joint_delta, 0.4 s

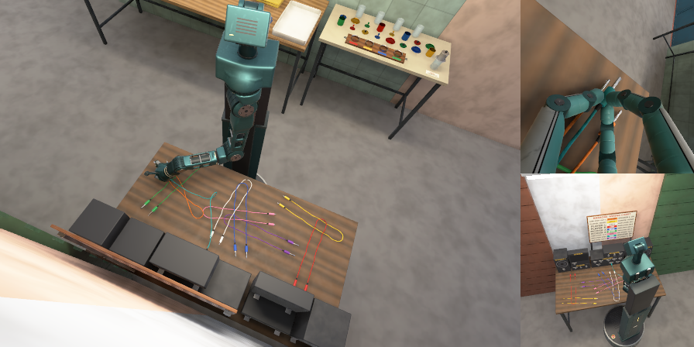R joints 65 -1 92 -9 -49 113, 149 -418 40, -50 -58 -65, -87 32 38, 8, tips 0 -14 152, 6 4 150, -13 8 153. Torso joints 738. Base. Camera 804 85 1374, -48 3 -88, -14 98 11

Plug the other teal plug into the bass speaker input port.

R498508456487534513501t500499500i500500500m499500500 B500500500
